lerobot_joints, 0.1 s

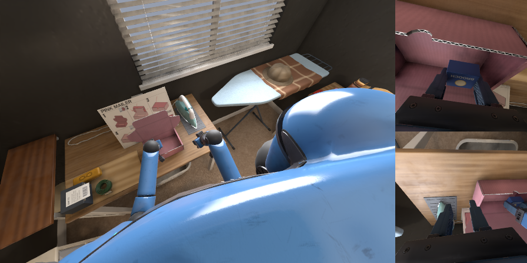R joints 0 -19 131 7 -83 -12, 415 -190 154, 49 12 -87, -23 97 0, 36. L joints -24 5 93 -14 -70 27, 544 60 66, 50 2 -87, -2 100 0, 54. Torso joints 710. Base. Camera 91 -30 861, 46 -23 -86, -44 -90 0
{"right_j1.pos": 0.1, "right_j2.pos": -18.7, "right_j3.pos": 131.4, "right_j4.pos": 6.8, "right_j5.pos": -83.3, "right_j6.pos": -12.4, "right_grip.pos": 39, "left_j1.pos": -24.4, "left_j2.pos": 4.7, "left_j3.pos": 92.6, "left_j4.pos": -13.6, "left_j5.pos": -70.3, "left_j6.pos": 27.1, "left_grip.pos": 57, "t1.pos": 710.3, "forward.pos": 0.0, "left.pos": 0.0, "turn_left.pos": 0.0}

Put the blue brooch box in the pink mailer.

{"right_j1.pos": 0.1, "right_j2.pos": -18.8, "right_j3.pos": 131.4, "right_j4.pos": 6.8, "right_j5.pos": -83.3, "right_j6.pos": -12.4, "right_grip.pos": 39, "left_j1.pos": -24.3, "left_j2.pos": 4.7, "left_j3.pos": 88.1, "left_j4.pos": -13.9, "left_j5.pos": -65.8, "left_j6.pos": 28.2, "left_grip.pos": 46, "t1.pos": 710.4, "forward.pos": 0.0, "left.pos": 0.0, "turn_left.pos": 0.0}
